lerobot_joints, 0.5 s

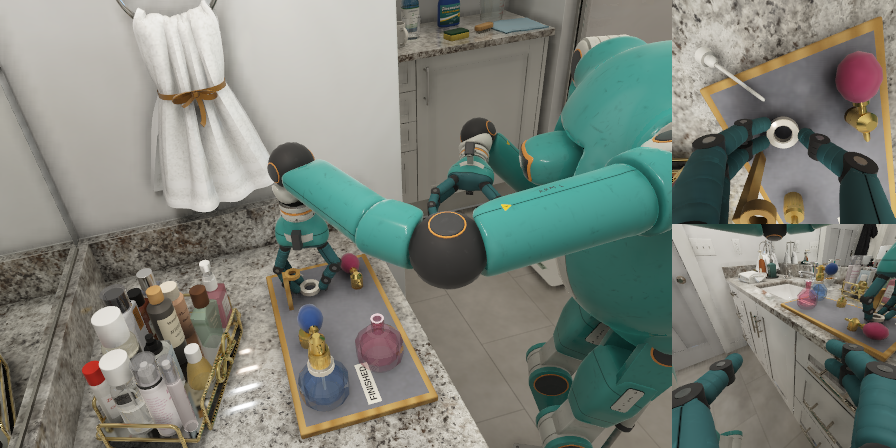R joints 11 6 -12 139 -116 84 -127, 296 30 76, 16 94 -30, 99 -16 1, 91, tips 0 -55 145, 12 54 147, -12 54 147. L joints 84 44 -60 72 -99 95 -136, 569 175 35, 0 1 -100, -100 0 0, 29, tips 0 24 145, 12 -22 146, -12 -23 147. Torso joints 474. Base. Camera 352 873 633, 18 -81 -55, -98 -15 -10
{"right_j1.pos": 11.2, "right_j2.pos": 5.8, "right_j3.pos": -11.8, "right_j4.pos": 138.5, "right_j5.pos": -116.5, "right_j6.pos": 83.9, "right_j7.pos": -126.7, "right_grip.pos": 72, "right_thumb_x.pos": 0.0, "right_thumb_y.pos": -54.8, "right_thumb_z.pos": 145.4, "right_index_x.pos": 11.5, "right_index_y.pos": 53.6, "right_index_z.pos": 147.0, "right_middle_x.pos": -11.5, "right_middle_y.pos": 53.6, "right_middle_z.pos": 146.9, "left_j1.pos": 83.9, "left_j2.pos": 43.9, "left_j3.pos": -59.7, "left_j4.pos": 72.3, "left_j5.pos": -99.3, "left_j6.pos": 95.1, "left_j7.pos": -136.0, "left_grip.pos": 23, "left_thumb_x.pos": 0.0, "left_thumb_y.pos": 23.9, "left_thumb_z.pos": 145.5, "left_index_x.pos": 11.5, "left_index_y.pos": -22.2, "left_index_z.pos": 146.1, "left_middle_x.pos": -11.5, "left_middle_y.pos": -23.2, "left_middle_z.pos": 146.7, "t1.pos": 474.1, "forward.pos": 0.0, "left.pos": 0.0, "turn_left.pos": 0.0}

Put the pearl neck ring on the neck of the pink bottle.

{"right_j1.pos": 11.2, "right_j2.pos": 5.8, "right_j3.pos": -11.9, "right_j4.pos": 138.5, "right_j5.pos": -116.6, "right_j6.pos": 83.9, "right_j7.pos": -126.6, "right_grip.pos": 73, "right_thumb_x.pos": 0.0, "right_thumb_y.pos": -54.9, "right_thumb_z.pos": 145.4, "right_index_x.pos": 11.5, "right_index_y.pos": 54.0, "right_index_z.pos": 146.9, "right_middle_x.pos": -11.5, "right_middle_y.pos": 54.0, "right_middle_z.pos": 146.9, "left_j1.pos": 86.0, "left_j2.pos": 46.6, "left_j3.pos": -57.9, "left_j4.pos": 79.1, "left_j5.pos": -96.4, "left_j6.pos": 98.6, "left_j7.pos": -133.8, "left_grip.pos": 12, "left_thumb_x.pos": 0.0, "left_thumb_y.pos": 17.7, "left_thumb_z.pos": 143.4, "left_index_x.pos": 11.5, "left_index_y.pos": -19.0, "left_index_z.pos": 144.8, "left_middle_x.pos": -11.5, "left_middle_y.pos": -18.0, "left_middle_z.pos": 145.5, "t1.pos": 474.2, "forward.pos": -0.1, "left.pos": 0.0, "turn_left.pos": 0.0}
